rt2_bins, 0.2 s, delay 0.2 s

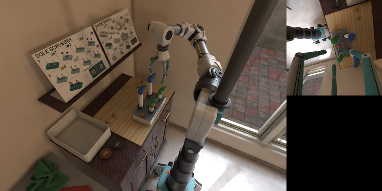R 315 -209 397, 0 -2 -100, 67 -74 1, 61, tips 0 -38 199, 32 18 200, -32 18 199. Base. Camera 44 551 1019, 33 -64 -69, -89 -46 0

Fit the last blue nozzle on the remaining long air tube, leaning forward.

0 128 128 128 128 128 128 165 128 128 128 128 128 128 128 128 128 128 128 128
